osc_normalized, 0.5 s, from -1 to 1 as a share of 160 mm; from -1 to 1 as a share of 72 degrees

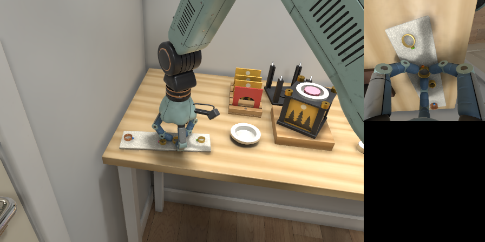R 489 3 7, 1 0 -100, -21 98 0, 22, tips 0 -20 132, 16 9 132, -16 9 132. Base. Camera -27 324 546, 66 -43 -61, -52 -85 3

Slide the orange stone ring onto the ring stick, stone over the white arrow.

[0.025, -0.013, 0.474, 0.000, -0.001, -0.214, 0.71, 0.000, 0.000, 0.000, 0.000, 0.000, 0.000, 0.000, 0.000, 0.000, 0.000, 0.000, 0.000]
